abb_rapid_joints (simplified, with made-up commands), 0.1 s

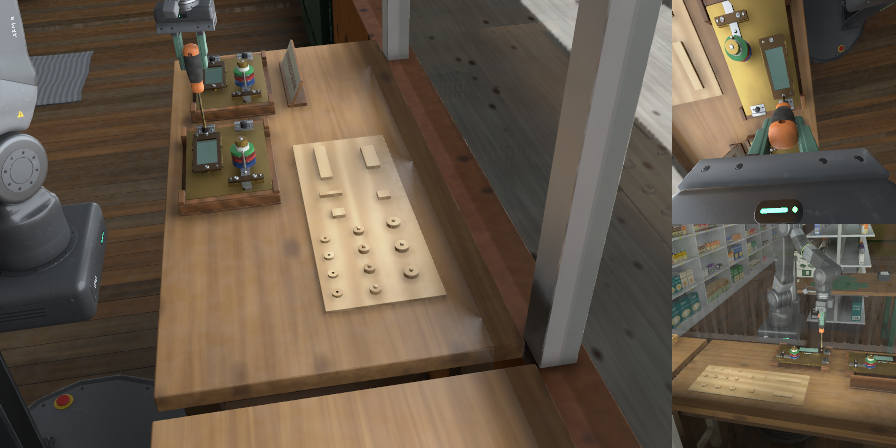R joints -51 24 90 0 67 148, 384 300 199, 0 0 -100, -99 13 0, 31. Torso joints 503. Base. Camera 479 -1080 815, 10 79 -61, 99 -16 -4
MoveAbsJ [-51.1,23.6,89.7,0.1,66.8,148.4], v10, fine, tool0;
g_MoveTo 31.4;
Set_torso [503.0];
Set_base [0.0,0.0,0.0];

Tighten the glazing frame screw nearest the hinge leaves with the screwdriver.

MoveAbsJ [-51.0,23.7,89.6,0.1,66.8,164.8], v20, fine, tool0;
g_MoveTo 0.0;
